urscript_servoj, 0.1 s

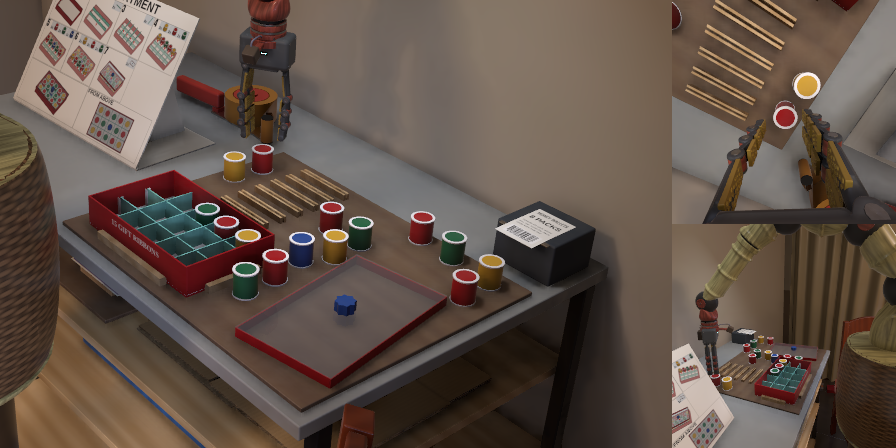R joints 0 41 31 67 0 41 -24, 714 -1 97, 0 0 -100, -41 91 0, 53. Torso joints 330. Base. Camera -626 -1236 913, 69 54 -49, 64 -76 7
servoj([0.0021, 0.7132, 0.5386, 1.1645, -0.0012, 0.7185, -0.4254])
rq_move(152)
set_torso([0.330])
set_base([0.000, 0.000, 0.0000])

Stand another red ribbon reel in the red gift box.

servoj([0.0017, 0.7196, 0.5411, 1.1624, -0.0013, 0.7116, -0.4252])
